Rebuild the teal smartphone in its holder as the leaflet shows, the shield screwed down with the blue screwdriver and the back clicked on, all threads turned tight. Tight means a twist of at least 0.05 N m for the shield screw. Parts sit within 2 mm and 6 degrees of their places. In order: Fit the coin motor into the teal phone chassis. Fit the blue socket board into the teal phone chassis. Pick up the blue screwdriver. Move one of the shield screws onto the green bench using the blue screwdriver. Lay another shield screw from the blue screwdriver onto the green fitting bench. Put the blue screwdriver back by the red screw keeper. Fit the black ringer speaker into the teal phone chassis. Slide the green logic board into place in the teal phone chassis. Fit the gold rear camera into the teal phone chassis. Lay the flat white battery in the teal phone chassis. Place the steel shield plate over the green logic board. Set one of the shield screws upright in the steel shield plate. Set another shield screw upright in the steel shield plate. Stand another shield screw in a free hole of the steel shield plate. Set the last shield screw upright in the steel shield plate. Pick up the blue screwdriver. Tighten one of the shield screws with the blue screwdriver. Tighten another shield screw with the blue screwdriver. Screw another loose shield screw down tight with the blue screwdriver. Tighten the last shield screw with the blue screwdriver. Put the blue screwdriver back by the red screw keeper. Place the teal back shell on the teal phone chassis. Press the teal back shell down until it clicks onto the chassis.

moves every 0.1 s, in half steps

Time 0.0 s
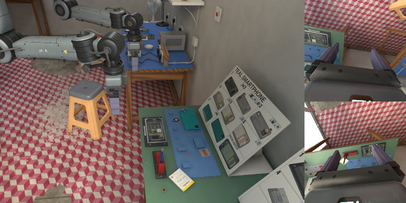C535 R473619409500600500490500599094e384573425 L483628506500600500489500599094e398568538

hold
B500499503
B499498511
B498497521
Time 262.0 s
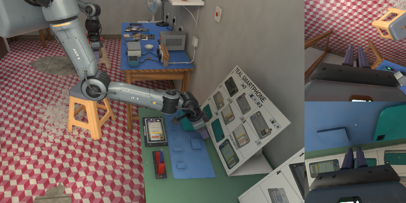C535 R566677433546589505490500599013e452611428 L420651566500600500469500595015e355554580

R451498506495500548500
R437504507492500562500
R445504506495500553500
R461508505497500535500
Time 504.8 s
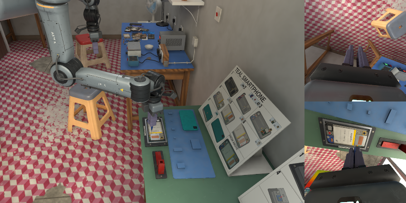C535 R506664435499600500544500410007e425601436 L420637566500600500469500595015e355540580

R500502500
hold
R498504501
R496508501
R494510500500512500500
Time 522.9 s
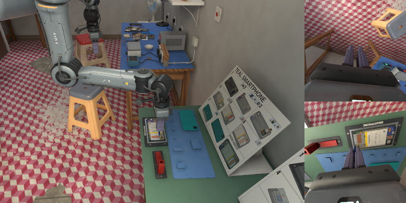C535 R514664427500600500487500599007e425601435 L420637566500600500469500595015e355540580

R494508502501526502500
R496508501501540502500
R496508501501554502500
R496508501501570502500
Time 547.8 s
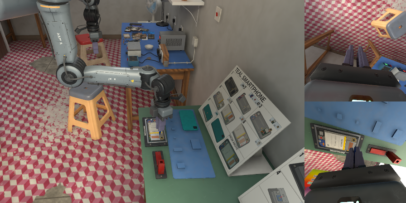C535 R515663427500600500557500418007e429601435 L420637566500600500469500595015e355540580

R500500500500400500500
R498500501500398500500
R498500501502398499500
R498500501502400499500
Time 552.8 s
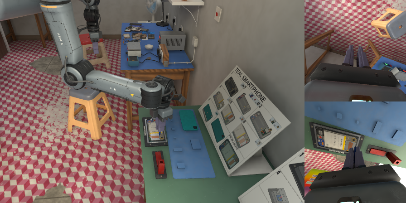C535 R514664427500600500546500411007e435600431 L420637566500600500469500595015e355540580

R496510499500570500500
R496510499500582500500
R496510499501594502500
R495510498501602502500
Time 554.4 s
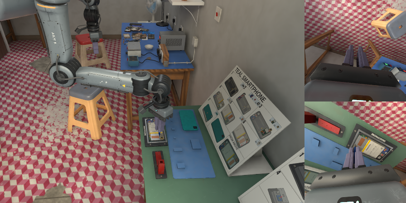C535 R514664427501600500439501579007e423601436 L420637566500600500469500595015e355540580

R494510500501604504500
R494510502501604502500
R492510503501604502500
R494510502501604502500e521500506
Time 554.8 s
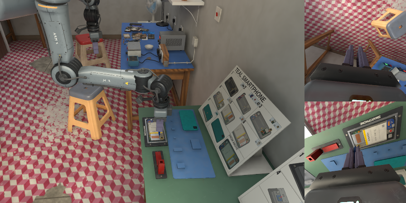C535 R514664427501600500513500599007e425601436 L420637566500600500469500595015e355540580

R494510502501604502500e526500508
R494510502501604502500
R494510502503604501500
R496510501501604502500
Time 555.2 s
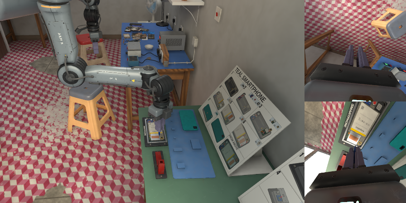C535 R514664427500600500580500560007e430601436 L420637566500600500469500595015e355540580

R496510501501604502500
R496510499500604500500e519498523
R496510499500604500500e505498521
R496510499500604500500e502500518
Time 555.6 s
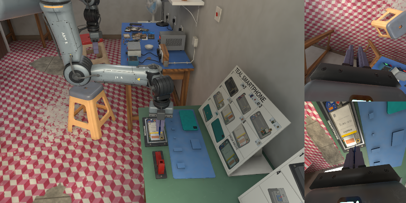C535 R514664427500600500599500486007e435600438 L420637566500600500469500595015e355540580

R496510499500604500500e502500512
R496510499500602500500e499500509
R496510499500604500500e502498512
R495510498499604503500e503498509
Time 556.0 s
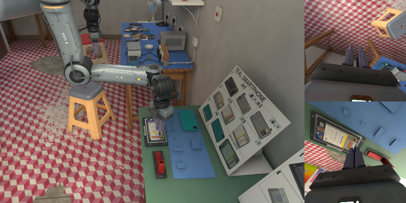C535 R514664427501600500560500420007e435601438 L420637566500600500469500595015e355540580

R495510498499604503500e500498506
R495510498498602501500e498500507
R493510498498590501500e500500506
R493510498501574502500e501500508
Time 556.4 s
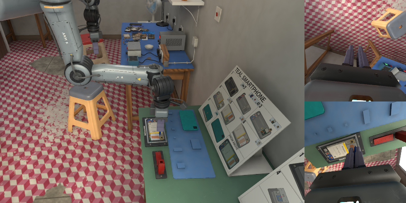C535 R515664427501600500491500400007e435600438 L420637566500600500469500595015e355540580

R493510498501554502500e500500506
R493510498499534503500e502500506
R494510500499518503500e502498506
hold
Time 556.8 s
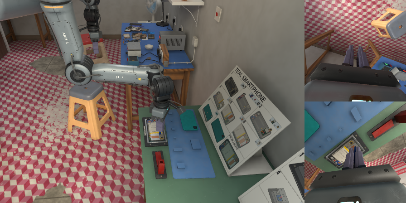C535 R515664427501600500463501407007e436600439 L421637566500600500469500595015e355540580

hold
hold
R496506499
R497500499
R500498500
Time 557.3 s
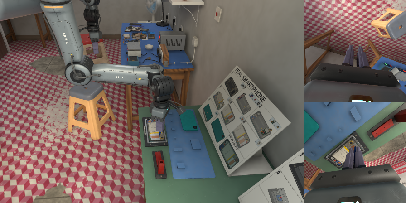C535 R514664427500600500462500407007e436600437 L420637566500600500469500595015e355540580

R502496499500498500500e494500487
R503496501500488500500e488500489
R497498499500476500500
R500498500500460500500
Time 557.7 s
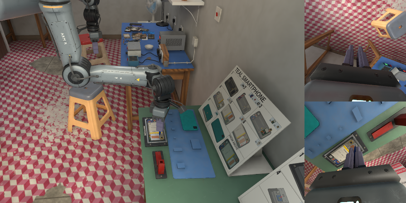C535 R514663427500600500471500404007e434601435 L420637566500600500469500595015e355540580

R501500502500446500500
R501500502502430499500
R500500500502418499500
R500500500499408498500
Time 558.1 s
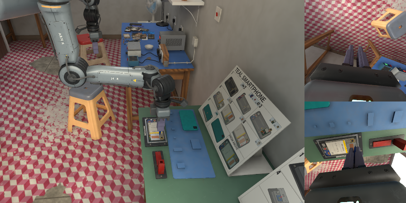C535 R515663427499600500523500403007e431601435 L420637566500600500469500595015e355540580

R498500501499402498500
R499500503500400500500
R501500502500400500500
R500500500502400499500
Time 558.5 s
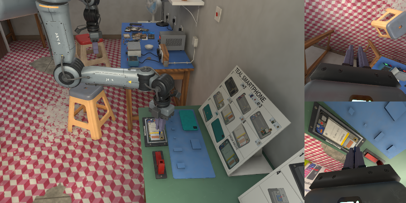C535 R514663427500600500584500446007e427601434 L420637566500600500469500595015e355540580

R498500501502398499500
R498500501500398500500
R497500499500400500500
R499500498500400500500
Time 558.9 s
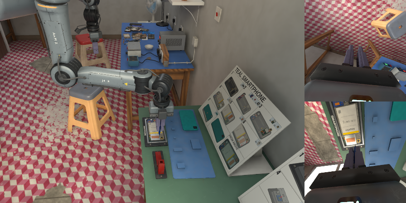C535 R514663427500600500598500522007e424601435 L420637566500600500469500595015e355540580

R500500500500398500500
R500500500500398500500
R500500500502398499500
R500500500502398499500
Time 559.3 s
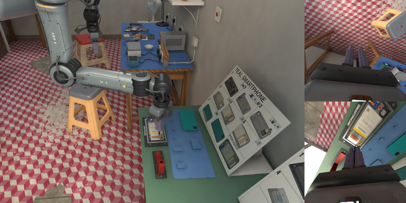C535 R514663427500600500553500585007e424601436 L420637566500600500469500595015e355540580

R499500498500400500500
R499500498498400501500
R499500498500398500500
R501500497500398500500
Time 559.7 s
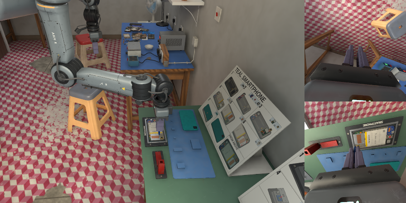C535 R514663427500600500478500598007e426601436 L420637566500600500469500595015e355540580

R502500499500400500500
R502500499501398502500
R500500500501398502500
R502500499500398500500
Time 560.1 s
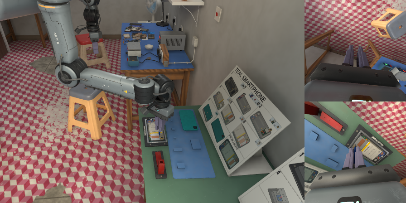C535 R514663427500600500415500553007e430601435 L420637566500600500469500595015e355540580

R500500500500398500500e528498490
R500500500500400500500
R502500499502400499500e518498496
R502500499503398501500e506502504
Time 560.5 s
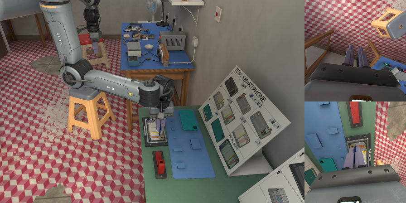C535 R514663426500600500403500478007e435600433 L420637566500600500469500595015e355540580

R501500502500398500500e503500501
R501500502500398500500e499502498
R502500499500398500500e499500498
R501500502500398500500e499500498
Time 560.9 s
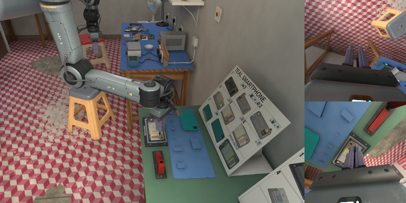C535 R515663427500600500447500415007e435600433 L420637566500600500469500595015e355540580

R501500502499398498500e499502498
R500500500500398500500e500502500
R498500501500400500500
R499500503500412500500e505498496
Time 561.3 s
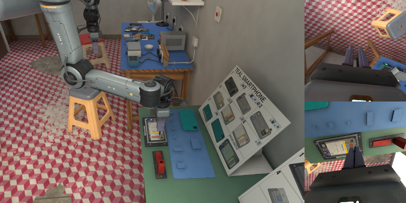C535 R514663427500600500522500402007e436600432 L420637566500600500469500595015e355540580

R500500500500428500500
R501500502502450499500
R502498499500468500500e503500501
R500500500501484502500
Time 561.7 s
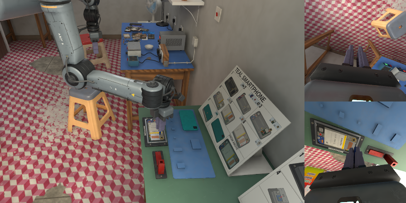C535 R515663427500600500559500420007e437600432 L420637566500600500469500595015e355540580

hold
hold
R501498497499500498500
hold
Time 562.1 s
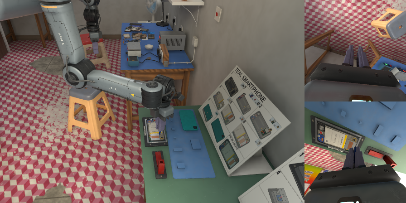C535 R515663427500600500561500421007e437600432 L420637566500600500469500595015e355540580

hold
R500504500
R500506500
hold
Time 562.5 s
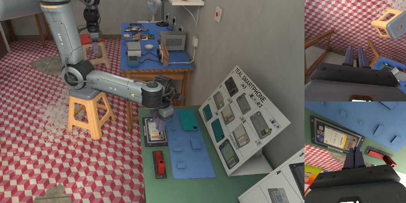C535 R514664427500600500561500421007e436600431 L420637566500600500469500595015e355540580

R500502500
hold
R498502501
R496506501
R494508500500502500500
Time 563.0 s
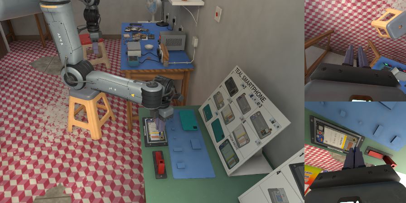C535 R515664427500600500561500421007e436600430 L420637566500600500469500595015e355540580

R494512500501512502500
R492514501501524502500
R492514501498540501500
R492514501498554501500
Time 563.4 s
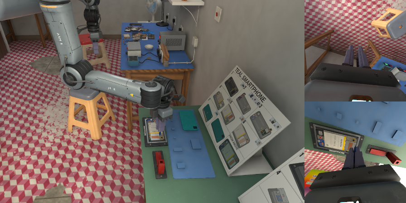C535 R515664427501600500546499411007e434600431 L421637566500600500469500595015e355540580

R491514499501570502500
R493514498501584502500
R491514499501592502500
R491514499501598502500
